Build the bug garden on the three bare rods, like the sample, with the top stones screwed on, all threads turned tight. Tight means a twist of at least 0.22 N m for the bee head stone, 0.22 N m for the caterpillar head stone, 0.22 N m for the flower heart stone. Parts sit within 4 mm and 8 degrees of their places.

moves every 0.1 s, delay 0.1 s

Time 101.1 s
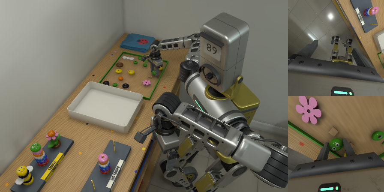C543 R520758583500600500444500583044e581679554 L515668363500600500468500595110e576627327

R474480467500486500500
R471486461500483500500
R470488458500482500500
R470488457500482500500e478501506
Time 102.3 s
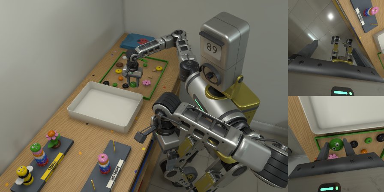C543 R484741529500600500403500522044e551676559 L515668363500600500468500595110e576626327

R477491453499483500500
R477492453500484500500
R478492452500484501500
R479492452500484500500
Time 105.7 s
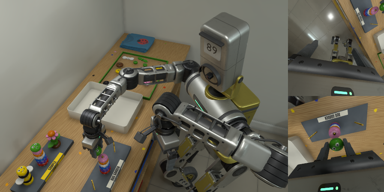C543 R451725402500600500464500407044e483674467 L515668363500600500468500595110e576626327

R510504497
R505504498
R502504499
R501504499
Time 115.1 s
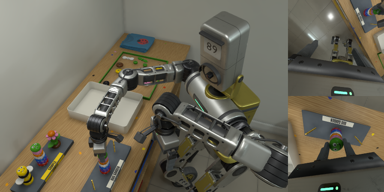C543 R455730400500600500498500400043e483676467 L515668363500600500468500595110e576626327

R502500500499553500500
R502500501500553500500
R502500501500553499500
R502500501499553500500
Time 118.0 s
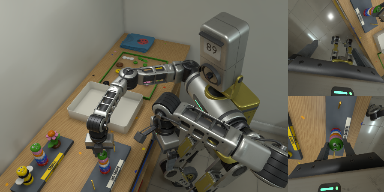C543 R455730401500600500600500497045e483675468 L515668363500600500468500595110e576626327

hold
R499500500500499500500
R500500500500492500500
R500501500500484500500
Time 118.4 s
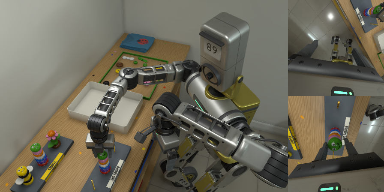C543 R456730401500600500600500497052e483675467 L515668363500600500468500595110e576626327

R500501500500475500500
R500501500500467500500
R500500500500459500500
R500500500500452500500
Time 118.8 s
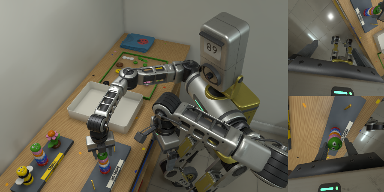C543 R456730400500600500594500533052e483675468 L515668363500600500468500595110e576626327

R500500500500449500500
R500500500500449500500
R500500500500449500500
R500500500500449500500
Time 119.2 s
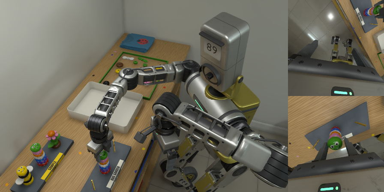C543 R456730401500600500547500588052e483675467 L515668363500600500468500595110e576626327

R500500500500449500500
R500500500500449500500
R500500500500449500500
R500500500500449500500
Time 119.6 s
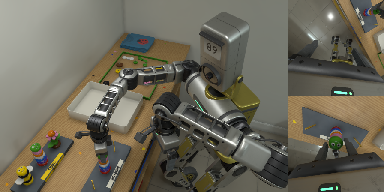C543 R456730401500600500472500596052e483676467 L515668363500600500468500595110e576626327

R500500500500449500500
R500500500500449500500
R500500500500449500500
R500500500500449500500
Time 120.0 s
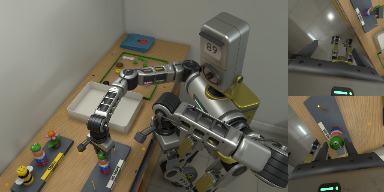C543 R456730401500600500413500549052e483676467 L515668363500600500468500595110e576626327

R500500500500449500500
R500500500500449500500
R500500500500449500500
R500500500500449500500
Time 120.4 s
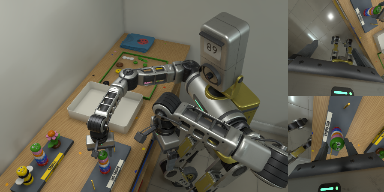C543 R456730401500600500403500475052e483676467 L515668363500600500468500595110e576626327

R500500500500449500500
R500500500500449500500
R499500500500449500500
R500500500500449499500
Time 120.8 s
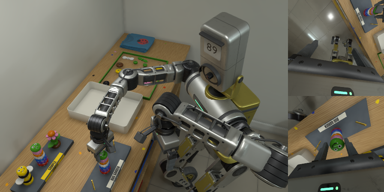C543 R456730401500600500449500414052e483676468 L515668363500600500468500595110e576626327

R500500500500449499500
R500500500500449500500
R500500500500449500500
R500500500500450500500
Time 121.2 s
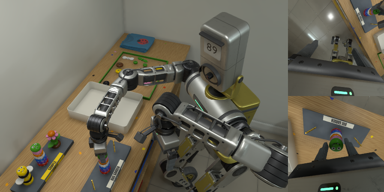C543 R456730401500600500523500403052e483676468 L515668363500600500468500595110e576626327

R500500499500455500500
R500500500500463500500
R500500500500479500500
R500500500500493500500
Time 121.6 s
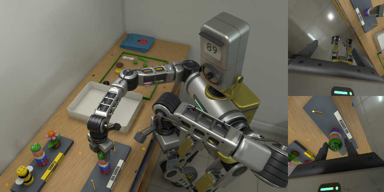C543 R456730400500600500578500438052e483676467 L515668363500600500468500595110e576626327

hold
R500500500500500500492
hold
R501499499500500500492
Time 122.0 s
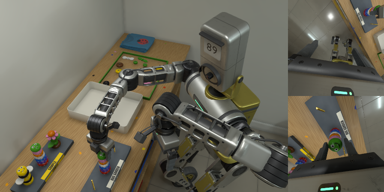C543 R456730401500600500582500443045e483676467 L515668363500600500468500595110e576626327

hold
R502499499500503500500
R502499499500515500500
R502499499500530500492
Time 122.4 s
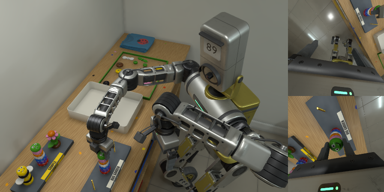C543 R455730401500600500581500442042e483676467 L515668363500600500468500595110e576626327

R502499499500542500500
R502499499500550500500
R502499499500553500500
R501499500500553500500
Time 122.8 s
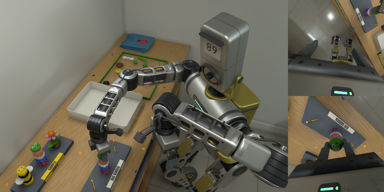C543 R455730401500600500536500407042e483676467 L515668363500600500468500595110e576626327

R501499500500553500500
R501499500500553500500
R502499501500553500500
R502499501500553500500
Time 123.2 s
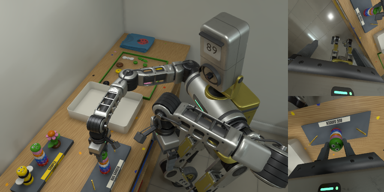C543 R455730400500600500459500409042e483676467 L515668363500600500468500595110e576626327

R502499501500554500500
R502499501500554500500
R502499502500553500500
R503499502500553500500
